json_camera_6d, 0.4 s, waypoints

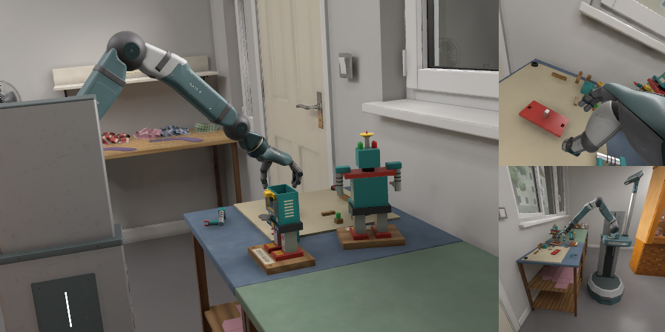R 91 52 1693, 6 86 51, 100 -9 3, 69, tips 15 5 124, 24 88 125, 6 89 125. Base. Camera 557, -8 -97 -22
{"arm": {"position": [0.091, 0.052, 1.693], "rotation": [-0.068, -0.504, 0.861, 0.996, -0.090, 0.026], "gripper": 0.069, "thumb": [0.015, 0.005, 0.124], "index": [0.024, 0.088, 0.125], "middle": [0.006, 0.089, 0.125]}, "base": [0.000, 0.000, 0.000]}

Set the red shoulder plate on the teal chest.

{"arm": {"position": [0.090, 0.052, 1.692], "rotation": [-0.067, -0.505, 0.861, 0.996, -0.090, 0.025], "gripper": 0.068, "thumb": [0.015, 0.005, 0.124], "index": [0.024, 0.089, 0.125], "middle": [0.006, 0.089, 0.125]}, "base": [0.037, 0.001, 0.035]}
